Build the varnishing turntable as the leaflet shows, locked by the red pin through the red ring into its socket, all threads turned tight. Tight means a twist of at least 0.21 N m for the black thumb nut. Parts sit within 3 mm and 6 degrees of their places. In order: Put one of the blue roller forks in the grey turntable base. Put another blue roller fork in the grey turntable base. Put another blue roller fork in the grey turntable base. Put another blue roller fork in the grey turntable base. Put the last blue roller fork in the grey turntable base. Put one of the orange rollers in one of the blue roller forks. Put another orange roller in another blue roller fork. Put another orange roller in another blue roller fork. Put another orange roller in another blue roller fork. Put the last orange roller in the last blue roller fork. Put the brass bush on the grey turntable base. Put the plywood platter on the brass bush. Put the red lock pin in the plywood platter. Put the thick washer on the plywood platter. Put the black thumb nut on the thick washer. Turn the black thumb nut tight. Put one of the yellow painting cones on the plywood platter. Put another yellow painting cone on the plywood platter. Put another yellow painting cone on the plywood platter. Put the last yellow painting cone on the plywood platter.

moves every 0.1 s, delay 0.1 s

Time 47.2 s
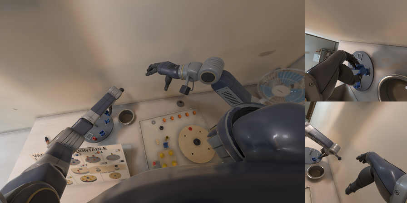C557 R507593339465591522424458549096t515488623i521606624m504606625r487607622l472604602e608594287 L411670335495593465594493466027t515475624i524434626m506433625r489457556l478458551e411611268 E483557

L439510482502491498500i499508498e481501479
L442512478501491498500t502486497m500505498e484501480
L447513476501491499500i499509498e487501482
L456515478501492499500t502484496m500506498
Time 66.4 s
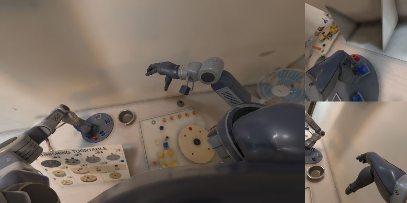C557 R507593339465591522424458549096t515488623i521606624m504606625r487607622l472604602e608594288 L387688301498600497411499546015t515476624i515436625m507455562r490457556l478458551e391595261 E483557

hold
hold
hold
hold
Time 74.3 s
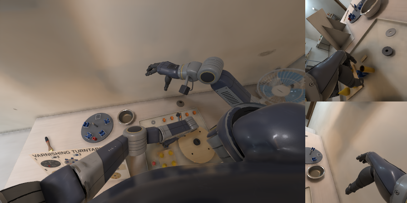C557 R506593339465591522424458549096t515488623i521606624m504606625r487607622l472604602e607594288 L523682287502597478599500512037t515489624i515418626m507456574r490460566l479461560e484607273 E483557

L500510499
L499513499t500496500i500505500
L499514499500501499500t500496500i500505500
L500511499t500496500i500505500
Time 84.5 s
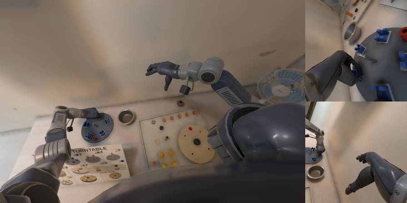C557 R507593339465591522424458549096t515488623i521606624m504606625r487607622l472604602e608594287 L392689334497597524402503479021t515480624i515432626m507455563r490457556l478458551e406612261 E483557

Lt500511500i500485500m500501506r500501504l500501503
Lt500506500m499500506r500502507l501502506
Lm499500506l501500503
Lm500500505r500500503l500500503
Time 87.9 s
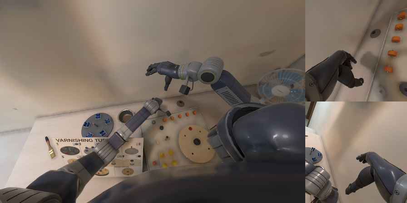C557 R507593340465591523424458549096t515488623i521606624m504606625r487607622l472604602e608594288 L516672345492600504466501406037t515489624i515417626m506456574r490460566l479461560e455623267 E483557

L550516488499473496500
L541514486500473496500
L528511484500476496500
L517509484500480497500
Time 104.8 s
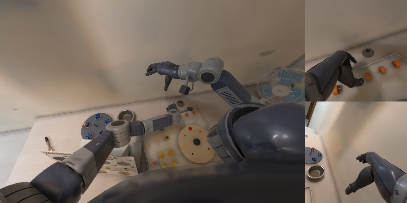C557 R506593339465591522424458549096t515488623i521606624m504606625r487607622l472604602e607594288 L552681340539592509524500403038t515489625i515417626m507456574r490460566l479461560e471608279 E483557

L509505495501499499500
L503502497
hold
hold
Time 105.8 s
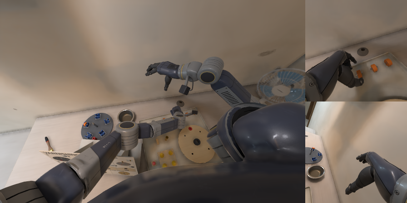C557 R506593339465591522424458549096t515488623i521606624m504606625r487607622l472604602e607594288 L555683339540591510525500403038t515489625i515417626m507456574r490460566l479461560e474608278 E483557

hold
L500506499t500496500i500504500
L500512499
L500515499t500496500i500504500
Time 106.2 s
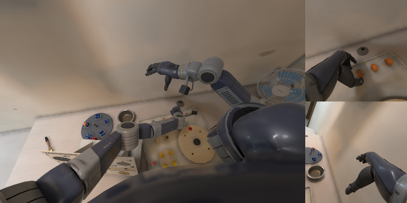C557 R506593339465591522424458549096t515488623i521606624m504606625r487607622l472604602e607594288 L556686339540591510525500403034t515487625i515420626m507456574r490460566l479461560e477608277 E483557

L499514499t500496500i500505500
L499512499i500505500
L498508498t500496500i500506500
L499503498t500496500i500506500
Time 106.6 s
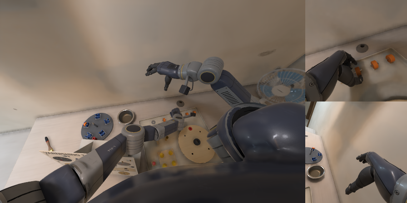C557 R506593339465591522424458549096t515488623i521606624m504606625r487607622l472604602e607594288 L556691339540591510525500403027t515483625i515426626m507456574r490460566l479461560e481607274 E483557

Lt500496500i500506500
L499499499t500496500i500507500
Lt500495500i500507500
Lt500495500i500507500
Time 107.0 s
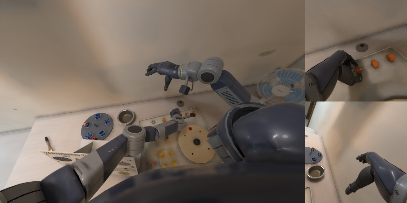C557 R506593339465591522424458549096t515488623i521606624m504606625r487607622l472604602e607594288 L556692339540591510525500403017t515477625i515434626m507456574r490460566l479461560e482607274 E483557

Lt500498500
Lt500496499i501506498l500500499
Lt500494498i501507497m500500497r500499498l500500498
Lt500491498i501508498r500500497l501500497
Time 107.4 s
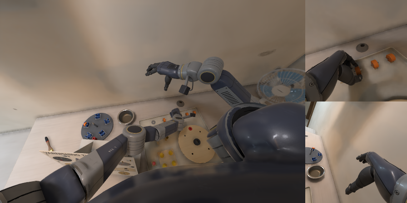C557 R506593339465591522424458549096t515488623i521606624m504606625r487607622l472604602e607594288 L556692339540591510525500403016t515478625i515436625m507456573r490460565l479461559e482607274 E483557

Lm500500497r500500497
L499498499t501490498i501509498m500500497r500500497l501500497
L499492499t502488498i502511497m500500497r500500497
L497485499500501500500i502512497m500500497r500500497l500500498
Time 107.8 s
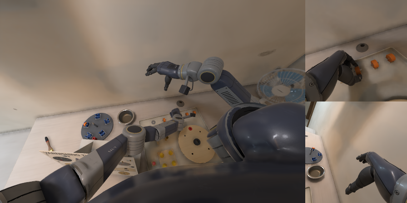C557 R506593339465591522424458549096t515488623i521606624m504606625r487607622l472604602e607594288 L556691339540591510525500403015t515477624i515436626m507456569r490460561l479461555e480607275 E483557

L488481501499506501500t501488498m500500497r500499497l500499498
L477480504498512501500m500500497l500499498
L463482505498519502500m500500497r500499498l500499498e438508514
L452485504497524502500e432505510
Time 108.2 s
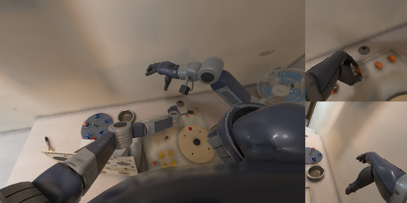C557 R506593339465591522424458549096t515488623i521606624m504606625r487607622l472604602e607594288 L546683340539592502508499400015t515476625i516436626m507456565r490459558l479460553e460611281 E483557

L445488502497527502500m500499498r500499498l500499499e431500506
L442489499498528502500e435492505
L440490496498527503500e439484505
L439492494498526503500r499499499l500499499
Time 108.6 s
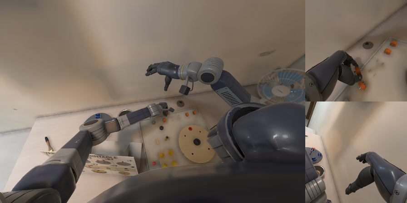C557 R507593339465591522424458549096t515488623i521606624m504606625r487607622l472604602e608594287 L522678340532594485469495405016t515476625i516436626m507455563r490459557l478459552e432609282 E483557

L439494492498525503500
L439493491498525503500
L438494488499524503500
L438495487499523503500
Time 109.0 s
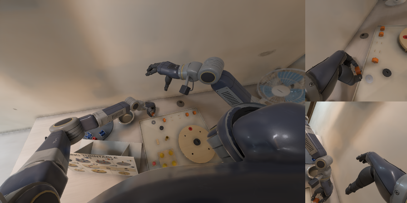C557 R507593339465591522424458549096t515488623i521606624m504606625r487607622l472604602e608594287 L495676335520594474438491422016t515476625i516436626m507455563r490458556l478458551e413603278 E483557

L439495485499523504500e473493485
L439495485499523504500e476491487
L439496484500522503500e478492486
L439497483500521503500e480492486
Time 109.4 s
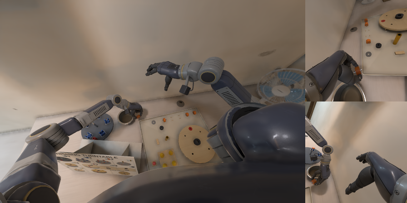C557 R507593339465591522424458549096t515488623i521606624m504606625r487607622l472604602e608594287 L468674329506595470416488446016t515476625i516436626m507455563r490458556l478458551e401601270 E483557

L438497481500521503500e482491487
L438498480500521503500e484491488
L439498480500521503500e485490489
L439498479500521504500e485489490
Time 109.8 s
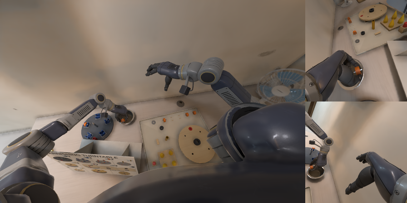C557 R507593339465591522424458549096t515488623i521606624m504606625r487607622l472604602e608594287 L442673320493596472404485475016t515476625i516436626m507455563r490458556l478458551e393597264 E483557

L439499478501520503500e485489488
L439499478501520503500e487489488
L440500477501520503500e488489489
L441501476501520503500e489490488
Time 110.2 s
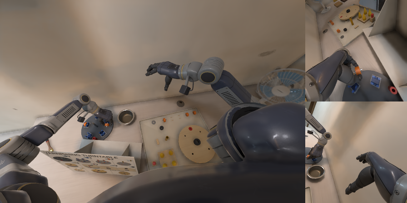C557 R507593339465591522424458549096t515488623i521606624m504606625r487607622l472604602e608594287 L416673311481596478402482504016t515476625i516436626m507455563r490458556l478458551e387593257 E483557

L442502475502520503500e489490488
L445503475502520502500e490490488
L453505478502517502500
L463507483501513501500
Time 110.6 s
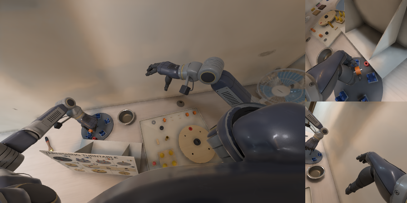C557 R507593339465591523424458549096t515488623i521606624m504606625r487607622l472604602e608594288 L390675301473596489408478533016t515476625i516436626m507455563r490458556l478458551e383589251 E483557

L478511489500508501500
L491513495500504501500
L498509499
Lt502489498r500499500
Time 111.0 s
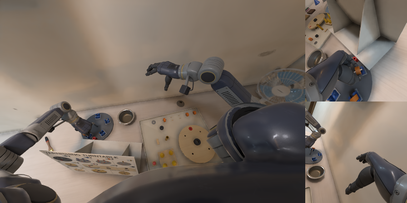C557 R507593339465591522424458549096t515488623i521606624m504606625r487607622l472604602e608594288 L386679299472595490410477538016t515476625i516436626m507455563r490458556l478458551e383591251 E483557

hold
L501499499
hold
hold
L501499499
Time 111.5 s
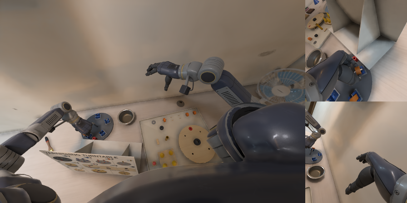C557 R507593339465591522424458549096t515488623i521606624m504606625r487607622l472604602e608594288 L386679299472595490410477538016t516477625i516437626m507455563r490457556l478458551e383591251 E483557

L502499500
hold
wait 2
L501503498
L501507498
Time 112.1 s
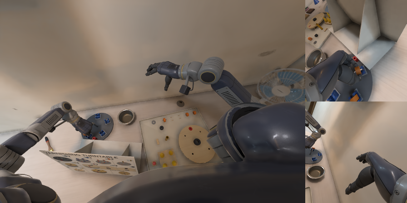C557 R507593339465591522424458549096t515488623i521606624m504606625r487607622l472604602e608594288 L386680299472595490410477538016t516477625i516437626m507455563r490457556l478458551e384591251 E483557

L501507498
L501505498
L500503498500500501500
L499502497498500502500
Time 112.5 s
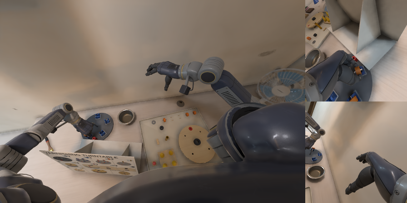C557 R507593339465591522424458549096t515488623i521606624m504606625r487607622l472604602e608594288 L386683298472595490410477538016t516477625i516437626m507455563r490457556l478458551e384592251 E483557

L500502499493500503500
L501504502488500505500
L503506504488500506500
L503507503491500505500
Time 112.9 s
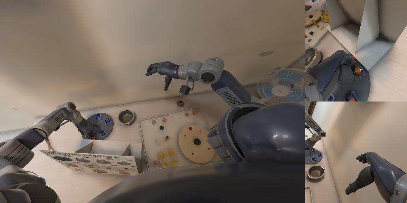C557 R507593339465591522424458549096t515488623i521606624m504606625r487607622l472604602e608594288 L386685299465591477412477541016t516477625i516437626m507455563r490457556l478458551e390593261 E483557

L502507501
L501506500499500501500
L500505499
L500504499
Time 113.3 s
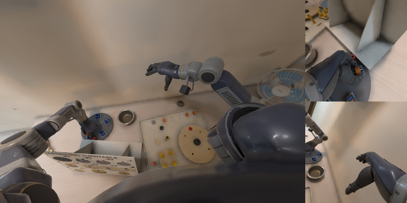C557 R507593339465591522424458549096t515488623i521606624m504606625r487607622l472604602e608594287 L386687299463589473412476542016t516477625i516437626m507455563r490457556l478458551e393595265 E483557

hold
hold
hold
hold
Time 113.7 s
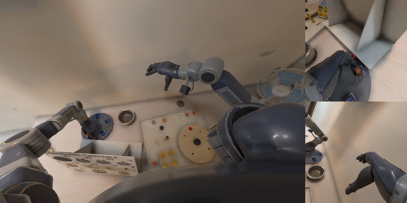C557 R507593339465591522424458549096t515488623i521606624m504606625r487607622l472604602e608594288 L386688299463589473412476542016t516477625i516437626m507455563r490457556l478458551e394596266 E483557

hold
Lt500494499i501506498
Lt501500500i500501500
Lt500501500i500498500
Lt500503500i500497500
Lt500504500i500496500
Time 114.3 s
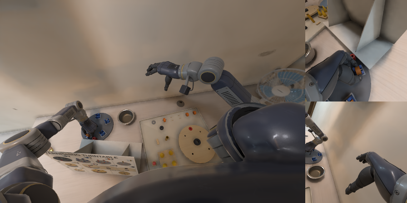C557 R507593339465591522424458549096t515488623i521606624m504606625r487607622l472604602e608594287 L386688299463589473412476542019t516478625i516435626m507455563r490457556l478458551e394596266 E483557

Lt500507500i500490500m500500502r500501502l500501501
Lt500513499i500484499m500501506r501503503l501503503
Lt499509499m500502508r500502506l500501504
Lt499503500i499488500m499501507r500501504l501501503
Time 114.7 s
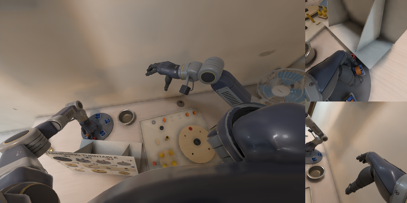C557 R507593339465591522424458549096t515488623i521606624m504606625r487607622l472604602e608594287 L386688299463589473412476542033t516489624i516426626m507456567r490459559l478460553e394595266 E483557

Li499489499m499500505l501501505
Li500488499r500500502l501501504
Li500488499r500500502l500500504
Li500487500r500500502l500500502
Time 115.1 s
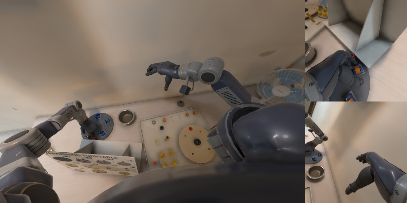C557 R507593339465591522424458549096t515488623i521606624m504606625r487607622l472604602e609594287 L386688299463589473412476542035t515489625i515423625m506456574r490460563l479461558e394595266 E483557

Li500486500r500500502
Lr500500502
Li500487499
Li500487499
Li500487498
L506498497i500486498
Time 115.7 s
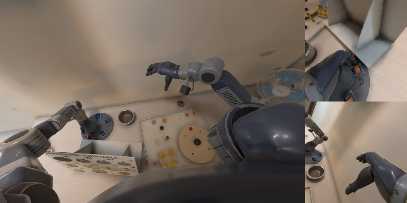C557 R507593339465591522424458549096t515488623i521606624m504606625r487607622l472604602e609594287 L385688299463589473412476542036t515489625i515419626m506456574r490460566l479461560e394595266 E483557

L506497497
L507492497e496494500
L507485497i500486498
L512478500500499499500
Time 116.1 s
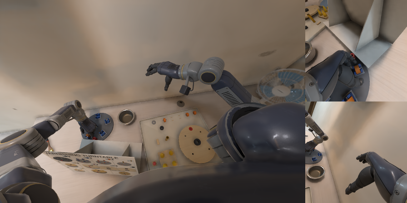C557 R507593339465591522424458549096t515488623i521606624m504606625r487607622l472604602e609594287 L386685299463589473412476542038t515489625i515416625m506456574r490460566l479461560e392593264 E483557

L520473504501495498500
L532475512502490498500
L543483519504485497500i500504501e499498501
L551490524505482497500i500510502e503502503
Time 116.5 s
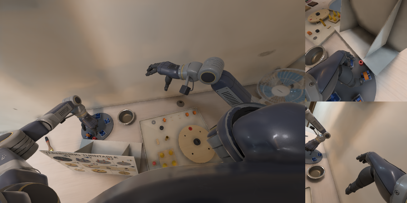C557 R507593339465591522424458549096t515488623i521606624m504606625r487607622l472604602e608594288 L399675305470591471407478528043t515489625i515407624m506456574r490460566l479461560e388590263 E483557

L554493525505481497500i500510502e505506503
L556495524505481497500i500506501e507509503
L555497523506480497500i500503500e507509502
L555499523507480498500e508510502
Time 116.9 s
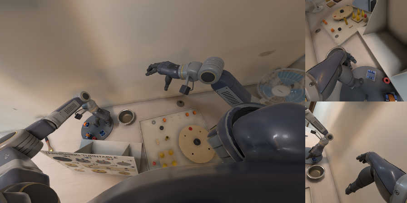C557 R507593339465591522424458549096t515488623i521606624m504606625r487607622l472604602e608594287 L423673315482594471402480498037t515489625i515417626m506456574r490460566l479461560e391593264 E483557

L555500523507480498500e509510503
L555500522507479498500e509510504
L554501522507478499500e510509505
L555502521507478500500e512509508
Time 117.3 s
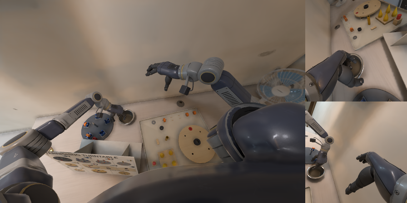C557 R507593339465591522424458549096t515488623i521606624m504606625r487607622l472604602e608594287 L450674327493597477409484462037t515489625i515417625m506456574r490460566l479461560e395597266 E483557

L555502520508478501500e513507511
L555503518508477502500e515504515
L555504517508476502500e520503519
L554504514508476503500
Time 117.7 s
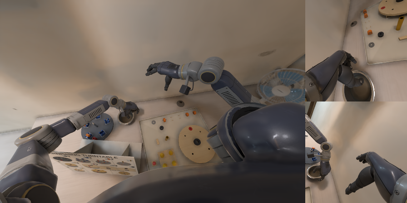C557 R507593339465591522424458549096t515488623i521606624m504606625r487607622l472604602e608594287 L474675336496599485428487432037t515489625i515417625m506456574r490460566l479461560e402599273 E483557

L552504511508476503500
L550505509508476504500
L550505506508474505500
L550506502508472506500
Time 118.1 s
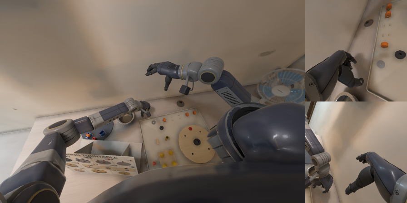C557 R507593339465591522424458549096t515488623i521606624m504606625r487607622l472604602e608594287 L493677339495600492454491412037t515489625i515417625m506456574r490460566l479461560e418606279 E483557

L548507498508471508500e564513513
L546507493507471509500e569504514
L543506489506472508500e573499510
L537506486505474508500e572495504
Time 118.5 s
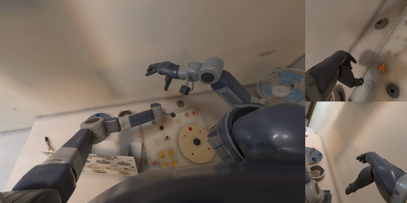C557 R507593339465591522424458549096t515488623i521606624m504606625r487607622l472604602e607594287 L513680337486599496495496400037t515489625i515417625m506456574r490460566l479461560e447609284 E483557

L530505485503478507500
L523504485502483506500
L515502489501489504500
L509501492501493502500
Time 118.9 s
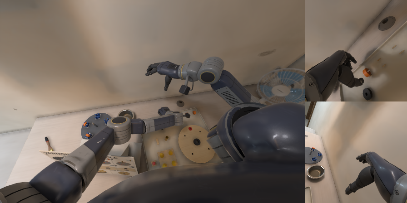C557 R506593339465591522424458549096t515488623i521606624m504606625r487607622l472604602e607594288 L523682332479598495522500402037t515489625i515417625m506456574r490460566l479461560e469606282 E483557

L503500496
hold
L499499499500500500500
hold
L500502499t500497500i500505500
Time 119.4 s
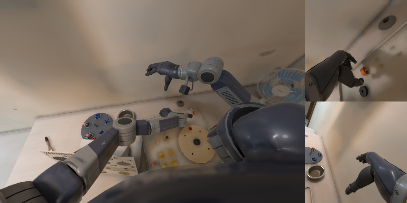C557 R506593339465591522424458549096t515488623i521606624m504606625r487607622l472604602e607594288 L525683331478598495525500403037t515489625i515417625m506456574r490460566l479461560e472605281 E483557

L500508499
L500513499t500497500i500505500
L499515499t500496500i500505500
L499515499i500505500
